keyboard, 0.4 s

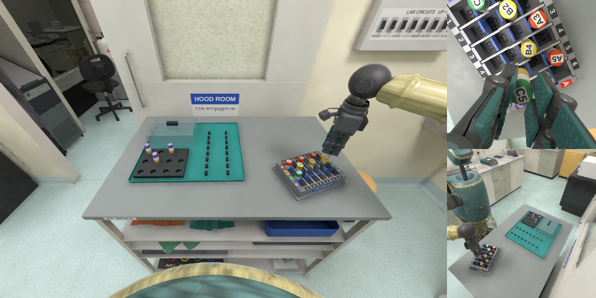R 383 397 456, 0 100 1, 43 -1 90, 20. Head 11 42. Camera 554, 0 66 75, 100 0 0

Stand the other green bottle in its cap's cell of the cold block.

> d7 f8 s1 x3
